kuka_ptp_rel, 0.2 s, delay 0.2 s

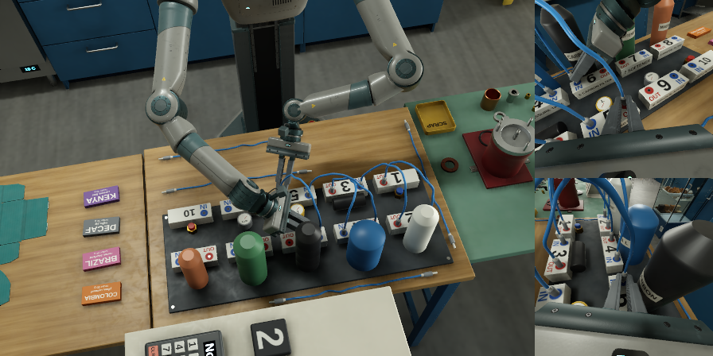R joints 64 20 -79 58 106 -39 -53, 788 13 881, 26 72 -64, 94 -34 0, 12. L joints 66 19 -104 107 10 -67 87, 634 -61 879, 70 -32 -64, -41 -91 0, 12. Torso joints 794. Base. Camera 1499 -174 2326, -54 5 -84, 16 99 -5

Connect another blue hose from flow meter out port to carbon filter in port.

R: PTP_REL {A1 -0.60, A2 -1.08, A3 0.43, A4 -2.56, A5 0.25, A6 -0.79, A7 -1.64}
R: GRIP(0.2)
L: PTP_REL {A1 -0.37, A2 -0.29, A3 -0.34, A4 -1.69, A5 0.68, A6 1.34, A7 -0.42}
L: GRIP(0.4)
